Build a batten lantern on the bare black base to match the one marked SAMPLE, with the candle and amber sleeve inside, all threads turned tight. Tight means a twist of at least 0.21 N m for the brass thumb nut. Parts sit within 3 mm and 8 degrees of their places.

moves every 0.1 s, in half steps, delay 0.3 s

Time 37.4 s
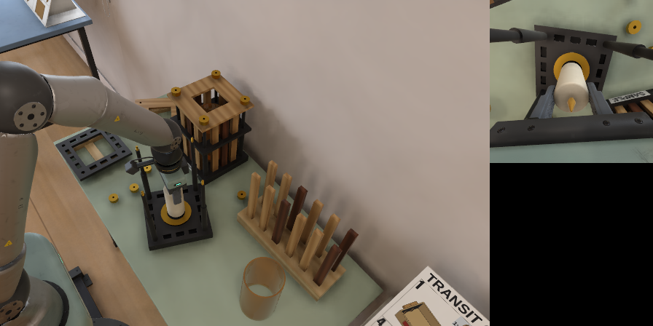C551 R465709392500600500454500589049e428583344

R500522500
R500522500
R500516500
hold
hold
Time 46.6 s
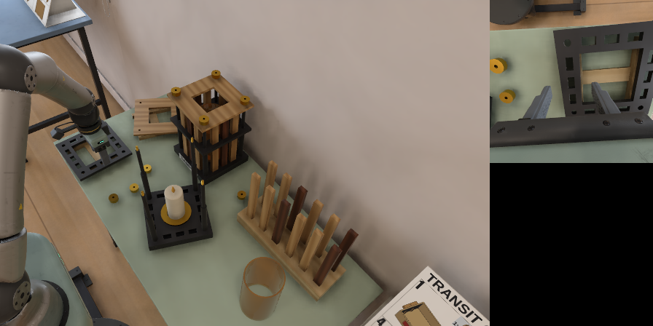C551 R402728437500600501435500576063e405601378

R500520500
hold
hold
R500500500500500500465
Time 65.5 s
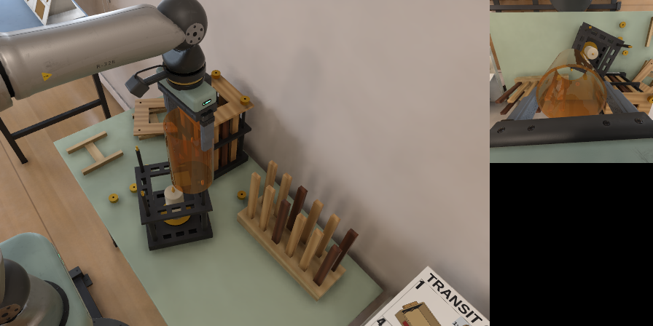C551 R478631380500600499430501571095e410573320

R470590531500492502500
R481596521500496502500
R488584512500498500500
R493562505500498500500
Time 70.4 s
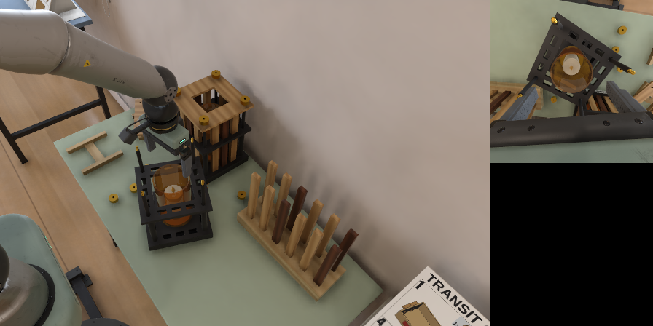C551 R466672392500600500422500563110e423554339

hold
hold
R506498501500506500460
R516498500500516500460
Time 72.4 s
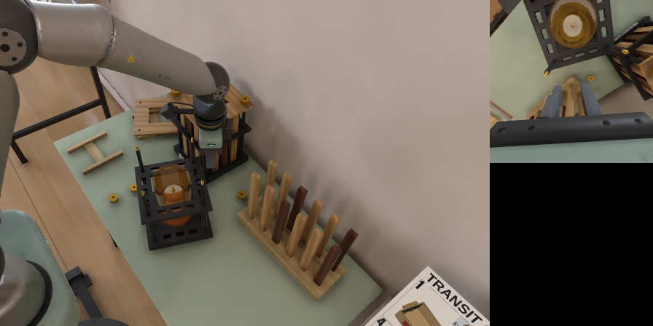C551 R493670391500600500499500600030e433560348

R538510498500536500500
R536510501500534498500
R536510499500534498500
R536510499502534500500
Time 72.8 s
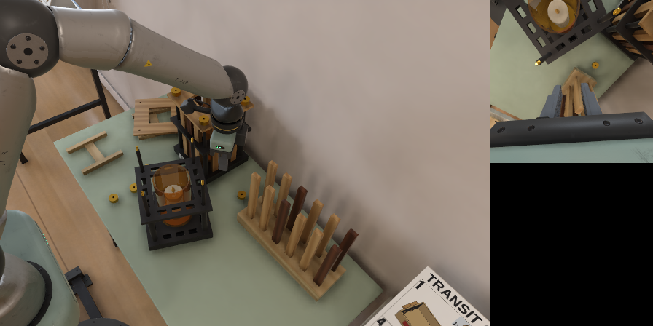C551 R502671391499600500526500597030e438564351

R538512498502534500500
R538512498500534500500
R536512499500534500500
R534510499500532500500
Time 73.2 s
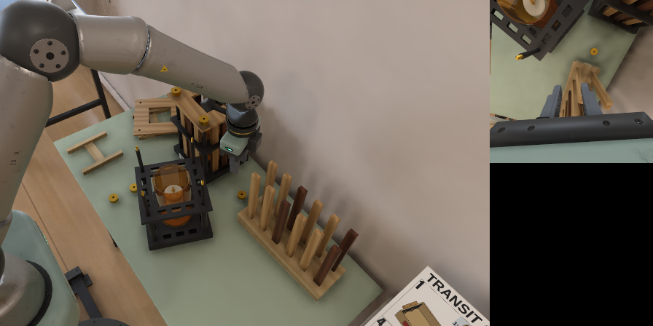C551 R510674391500600500551500586030e442569355

R528506500500524498500
R518506501500516498500
R508502501500508500500
hold
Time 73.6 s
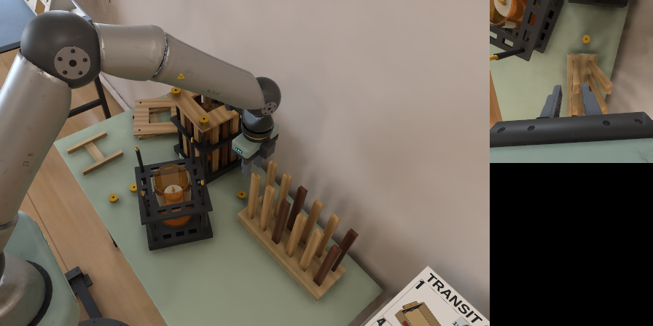C551 R518676390500600500571500571030e446573358

R500500498
hold
hold
hold
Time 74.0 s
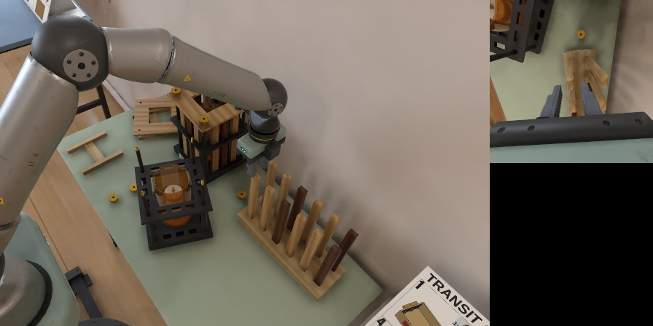C551 R519677391500600500574500567030e447574359

R500516500
R500534500500502500500
R500546500
R500550498
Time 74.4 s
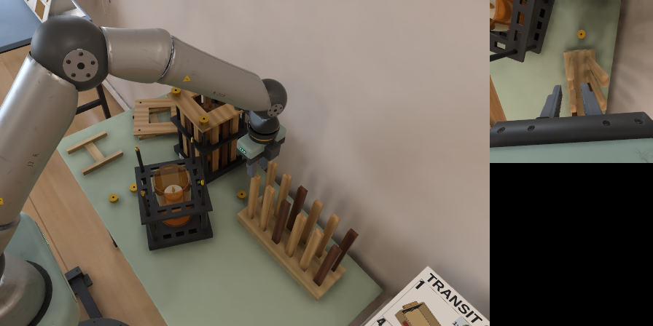C551 R519678390500600500574500567030e447575359

R500544500
R500530500
R500516500
hold
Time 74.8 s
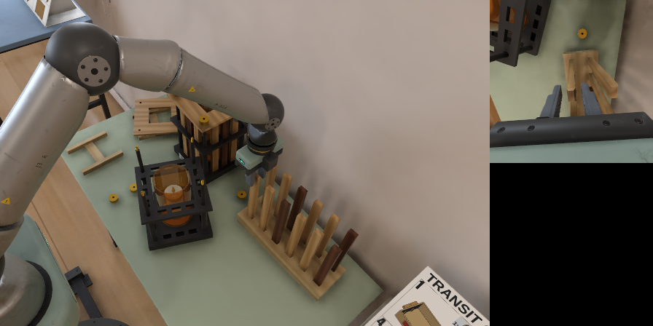C551 R519688390500600500575500566030e450579361

hold
R500498498500500500470
hold
R500500500
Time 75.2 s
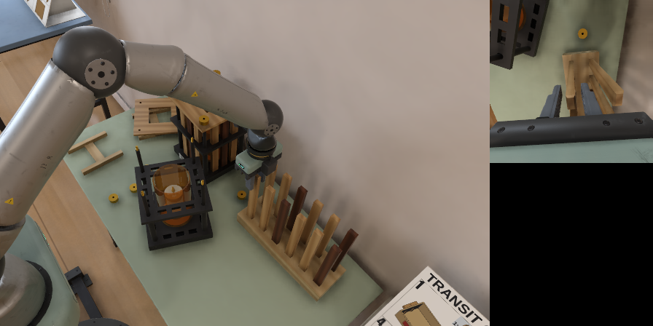C551 R519690390500600500575500566030e451580362

hold
hold
hold
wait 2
R500496500
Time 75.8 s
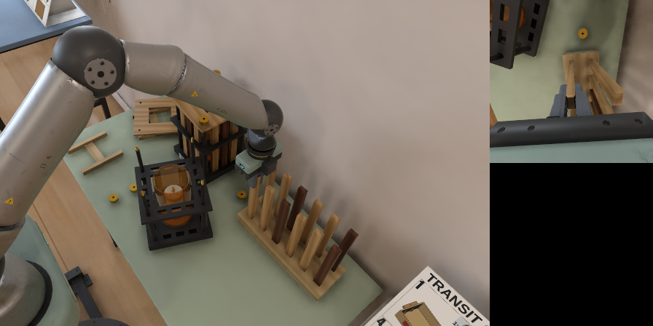C551 R519690390500600500575500566011e451580362

R500480500
R500458500
R500436500
R498422502
R485420510500504500500
R468422517500506500500
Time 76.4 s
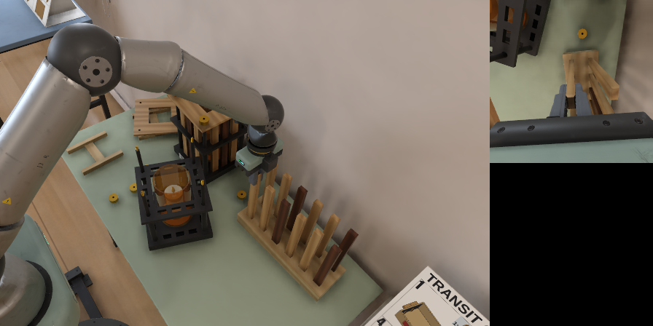C551 R519684390500600500575500566011e448576359

R451426521500510500500
R441430523500512500500
R438434517500512500500
R439438509500512500500
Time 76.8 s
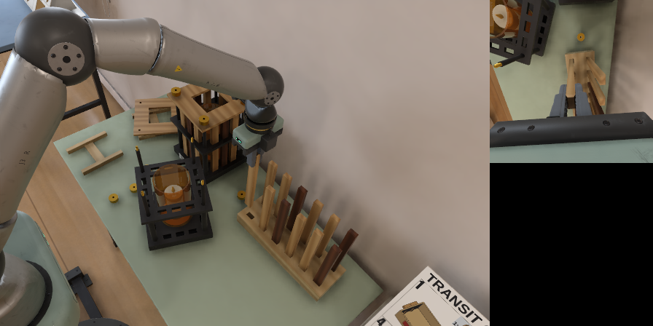C551 R514666393500600500577500564011e439568356

R434438502500512502500
R430434494498512502500
R427434486498512500500
R426438480500514500500
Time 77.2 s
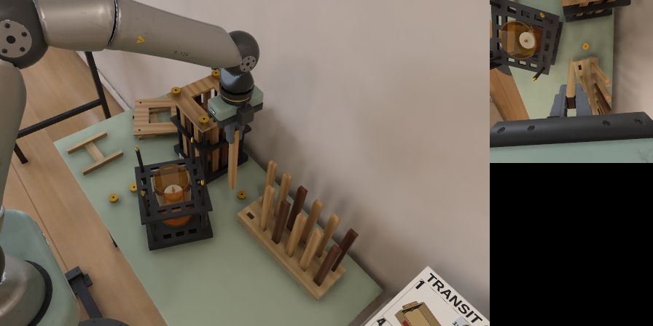C551 R500651396501600500583499556011e427559350

R423444473500516502500
R422452465500516502500
R420458461500516500500
R418460462498516500500
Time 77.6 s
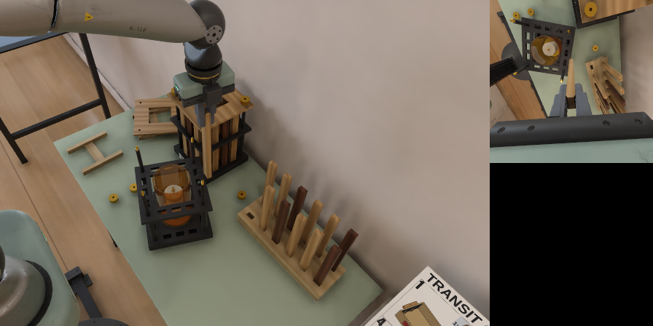C551 R484637393500600500588499547011e414550337

R416462464498516502500
R416466466500516502500
R427484474500514500500
R443506484498510500500
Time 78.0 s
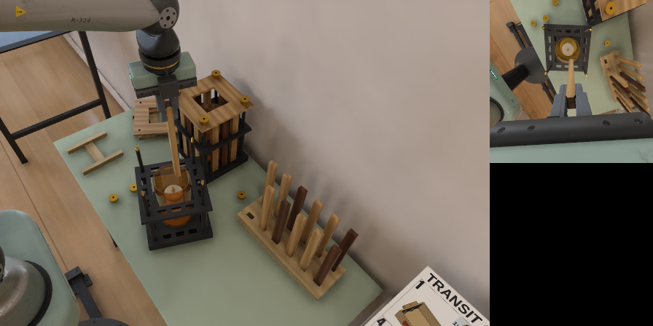C551 R466628384500600500593500536011e405545318

R467538495498506502500
R488564498
R498584500
R500588500
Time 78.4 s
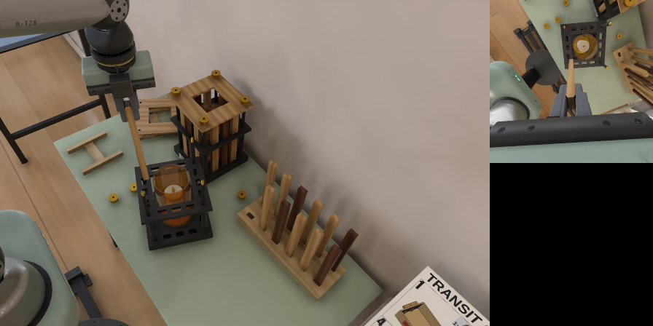C551 R451627379500600500596500527011e402545307

R500570500
R500546500
R500522500
hold
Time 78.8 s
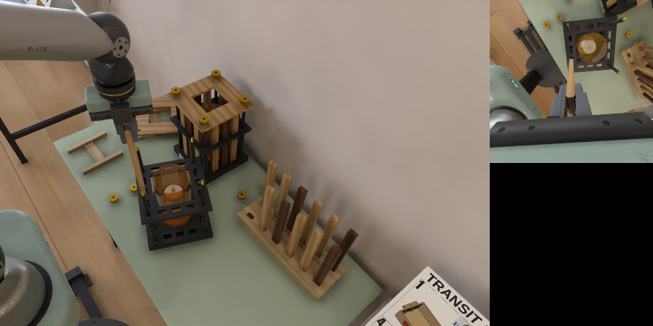C551 R450645379499600500596501526011e404545315

hold
hold
hold
R501512496
R503522493
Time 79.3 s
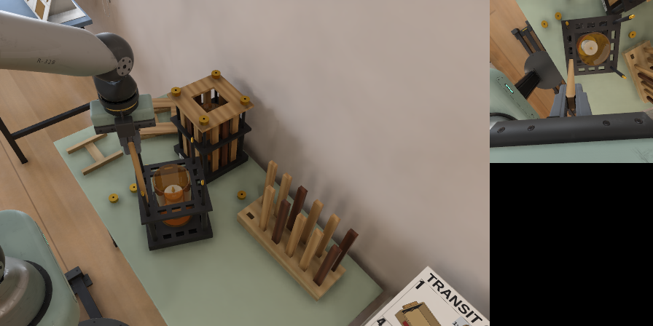C551 R451649379500600500597500526011e404545316

R501526496
R500528500
R500544500
R500562500
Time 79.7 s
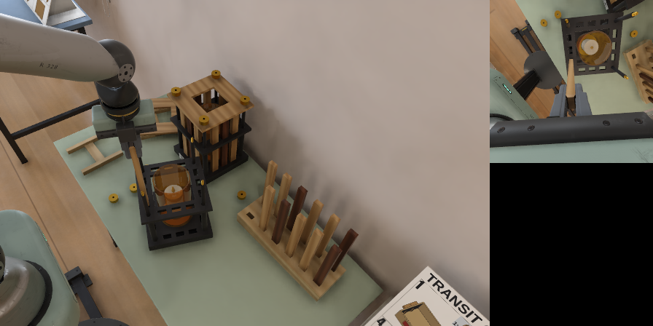C551 R451653378500600500596500526011e405545318

R500574500
R500580500500500498500
R502582500
R502578500
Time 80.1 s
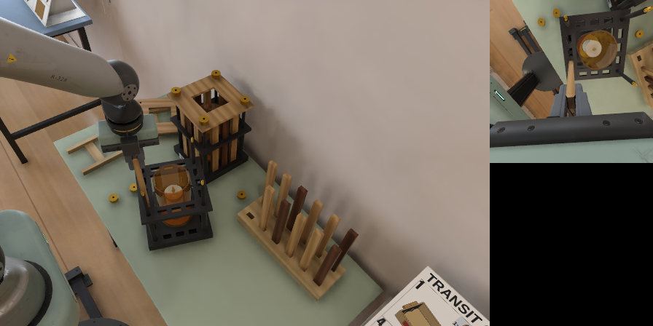C551 R451666379499600500596501526011e407547327

R500564498
R500548498
R500534498
R500524498498500500511
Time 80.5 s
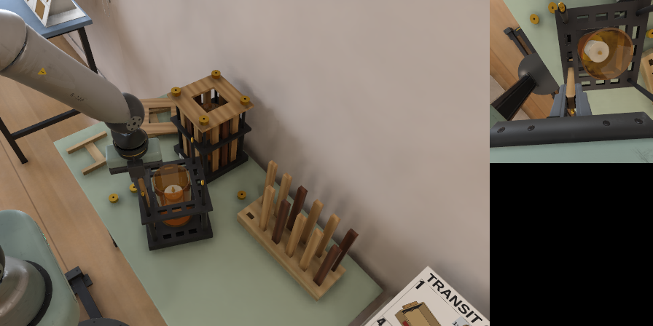C551 R451683379500600500596500526011e413551340

R502512498
hold
hold
hold
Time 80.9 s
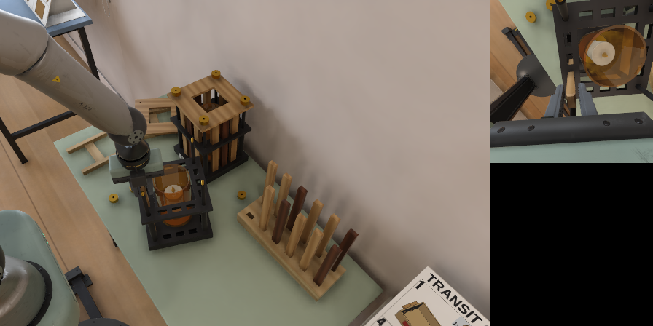C551 R451688378500600500596500526022e415553345

hold
R500482502
R500460502
R498436500
R502422500500500500508
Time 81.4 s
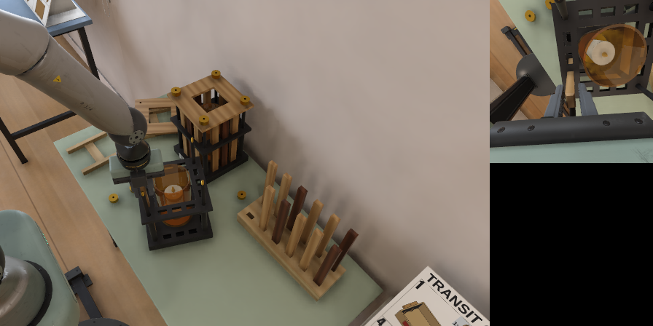C551 R451687379500600500597500526022e414553344

R512428498500498500500
R528444498500496500500
R558466496500492500500
R586484493500488500500
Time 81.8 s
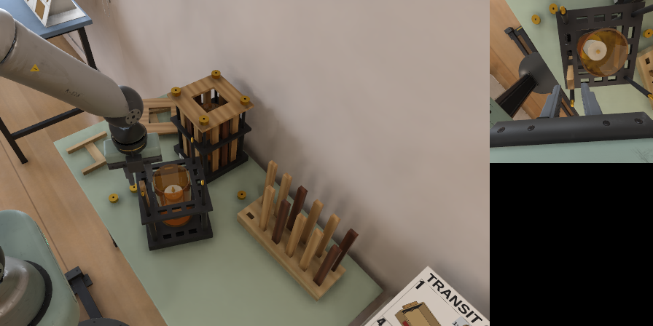C551 R452671378500600500596500527030e409548332

R600498491498484500500
R602504491498484500500
R602508491500484500500
R602510491500484500500e551528541
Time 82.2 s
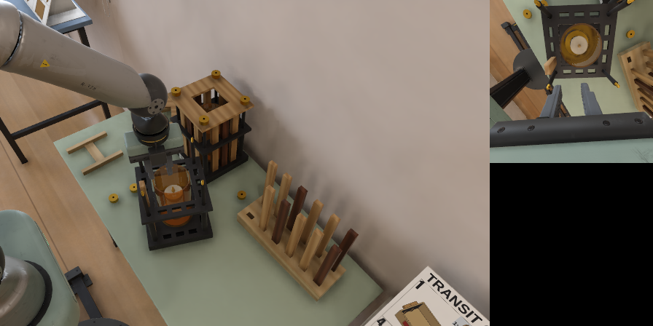C551 R469667377500600500594500535030e414550335

R602510491500484498500e554530539
R600512491502484498500e559532532
R600514491502486500500e566536525
R600518491500486500500
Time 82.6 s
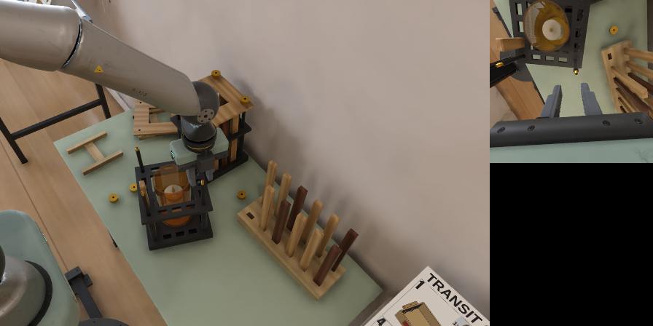C551 R492669375500600499588501547030e426556344

R600518491500484498500
R600520491500484498500
R596520492500486500500
R592518493500486500500
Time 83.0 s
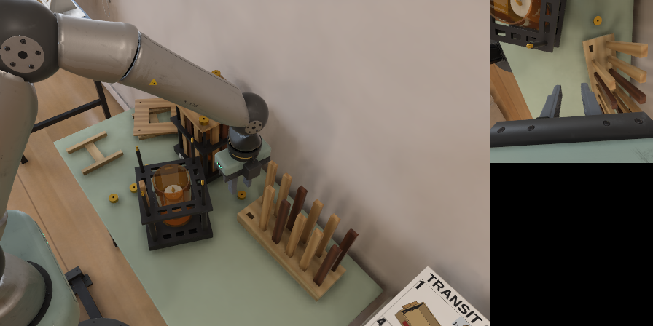C551 R514672373500600500582500557030e442565349

R572514493502488498500
R548510495502492498500
R524504498
hold
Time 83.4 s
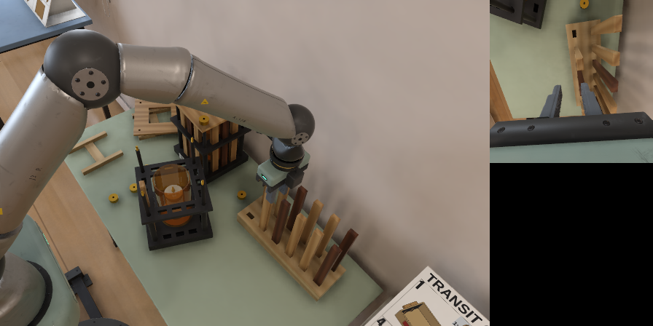C551 R534676371499600500576501565030e456576350

hold
hold
R500516500500504500500
R502534500500506500500
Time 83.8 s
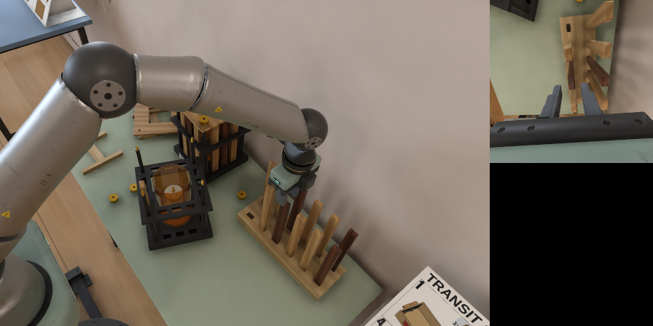C551 R537677371500600500575500566030e458578350

R502548500
R500552498
R498542498
R500530502
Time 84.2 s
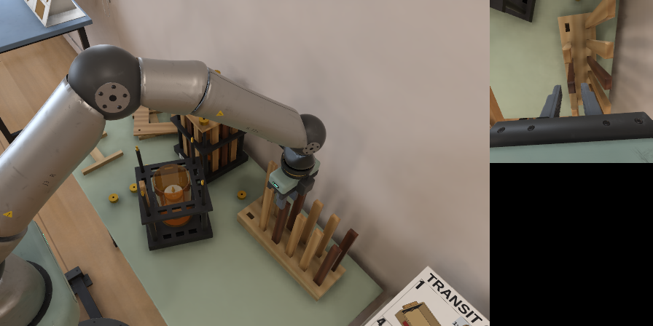C551 R537683371500600500576500564030e460581351

R500516502
hold
hold
R500498500500502500470
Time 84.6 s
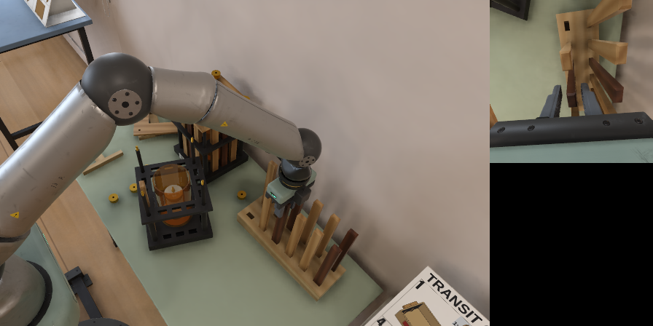C551 R537690371500600500576500564030e462584352

R500500500
hold
hold
hold
hold
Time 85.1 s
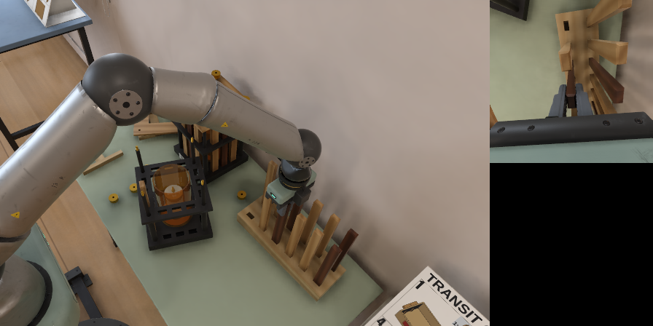C551 R537690371500600500577500564011e462584352

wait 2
R500496500
R500478500
R500454500
R500432500
R495418497
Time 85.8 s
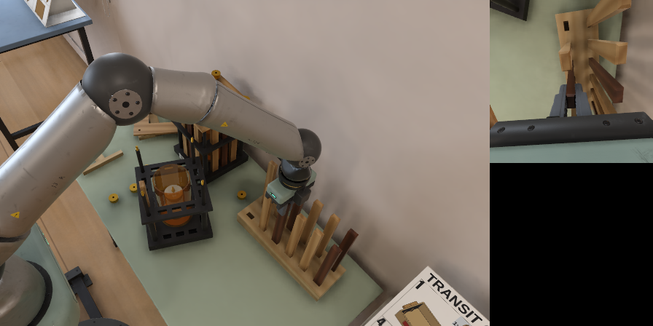C551 R537688371500600500577500564011e462583352

R474418486500502500500
R452426475500506500500
R433436469500510500500
R420446467498510500500
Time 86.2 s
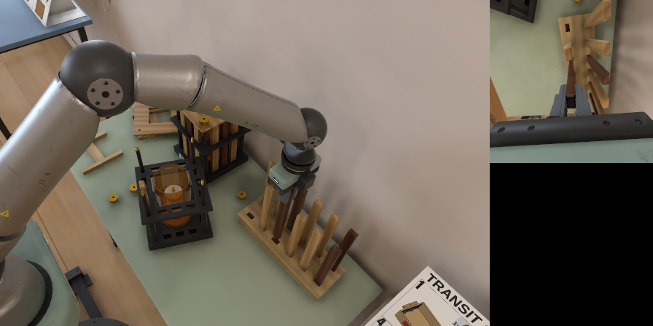C551 R534672369500600500577500563011e455574349

R413448470498510502500
R411448475500512502500
R411450483500512502500
R407450489498512502500
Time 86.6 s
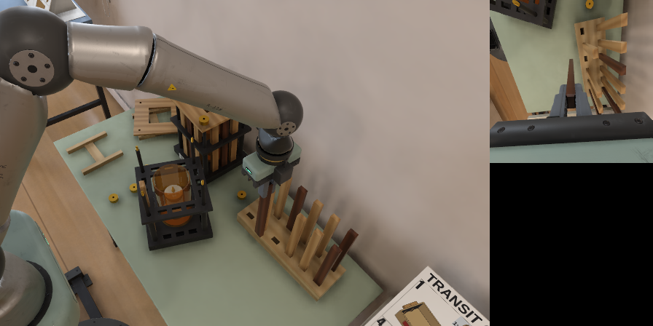C551 R518659363501600500582499557011e439560341

R409450497498512500500
R410450503500512500500
R409450511500512502500
R410450521500512502500
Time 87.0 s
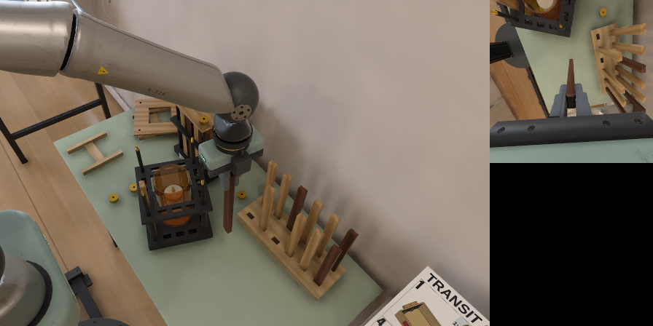C551 R497647360501600500587499549011e421550330

R414450531500512500500
R414450537500510500500
R418452544498510502500
R423454552498512502500
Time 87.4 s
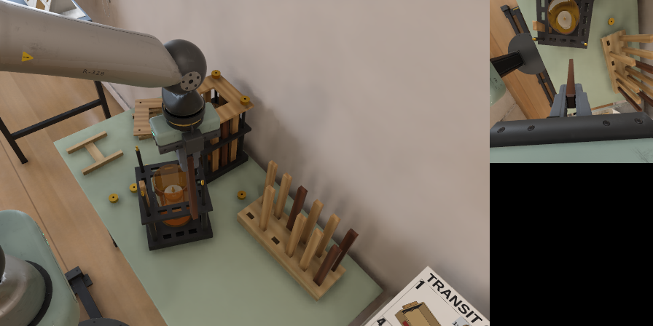C551 R478636365501600500591499541011e407546316

R426458559500512500500
R426464563502512500500
R434482562500510502500
R447506554500508502500
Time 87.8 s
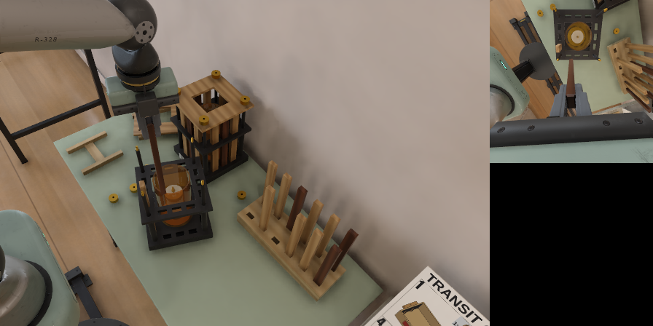C551 R460626376501600500594499533011e402545310

R471538535500506500500
R488566514
R497588505
R500592502
